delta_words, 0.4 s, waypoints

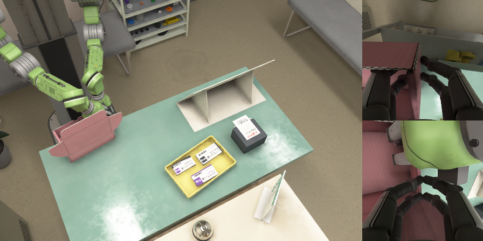R -300 1310 815, 33 93 18, 76 -37 54, 0, tips 19 -5 146, 18 8 146, -18 7 145, -18 -7 145. L -325 1390 874, 7 98 -17, 83 4 56, 7, tips 18 2 144, 18 -21 144, -18 -20 144, -18 1 144. Base. Camera 2266, 2 85 53, 100 -3 0

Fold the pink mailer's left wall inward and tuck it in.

R left 3 down 7 near 3 tipaway 0t500502499i500497499m500500500r500500500 L down 2 tipaway 0 open 2t500501501i500499500m500502500r500497499
